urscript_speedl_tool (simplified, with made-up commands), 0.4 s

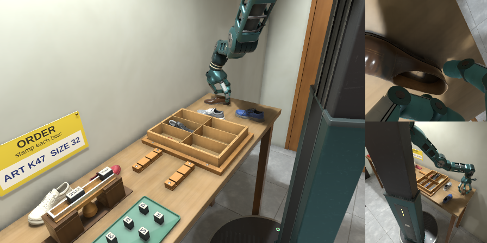R 178 505 1107, 33 94 -8, 91 -34 -23, 45, tips 0 30 106, 27 16 152, -27 15 153. Base. Camera 1356, -3 49 87, 100 6 0

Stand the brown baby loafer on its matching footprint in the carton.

speedl(in_tool([0.000, 0.000, 0.000, 0.00, 0.00, 0.00]), a=5)
rq_move(224)
set_thumb([0.000, 0.000, 0.000])
set_index([-0.034, -0.020, -0.003])
set_middle([0.038, -0.021, -0.005])
set_base([0.000, 0.000, 0.000])
